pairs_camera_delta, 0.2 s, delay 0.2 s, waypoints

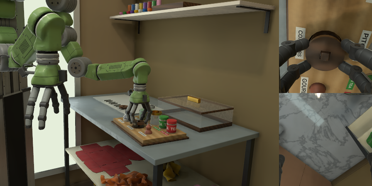R -255 66 762, -3 98 19, 19 -18 96, 126, tips 18 -74 147, 18 74 147, -18 74 147, -18 -74 147. L -4 133 1277, -4 98 19, 82 -8 56, 43, tips 19 28 146, 18 -30 146, -18 -29 146, -18 28 146. Base. Camera 429, 3 -98 -19

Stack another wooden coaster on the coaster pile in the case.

R: position x=+0 y=+0 z=+0 rotation rx=+0.0 ry=+0.0 rz=-0.1 | L: position x=+0 y=+10 z=+2 rotation rx=+0.0 ry=-0.5 rz=-0.2 grip=-15 thumb thumb_x=+0 thumb_y=-9 thumb_z=-2 index index_x=+0 index_y=+14 index_z=-4 middle middle_x=+0 middle_y=+13 middle_z=-3 ring ring_x=+0 ring_y=-12 ring_z=-3 | base forward=+0 left=+0 turn_left=+0.0
